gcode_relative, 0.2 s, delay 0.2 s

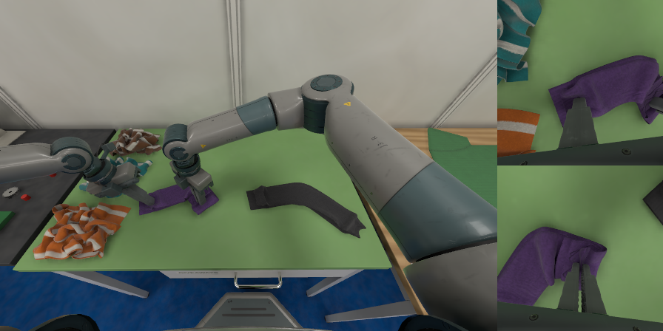R 465 166 825, 0 0 -100, -63 -77 0, 5. L 464 343 818, 9 -30 -95, 23 -92 31, 0. Base. Head 0 48. Camera 133 3 1373, 67 0 -75, 0 -100 0

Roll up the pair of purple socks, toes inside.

T1 G91 G1 X-3.9 Y-4.6 Z8.1 A0.0 B0.0 C0.0 S0.4
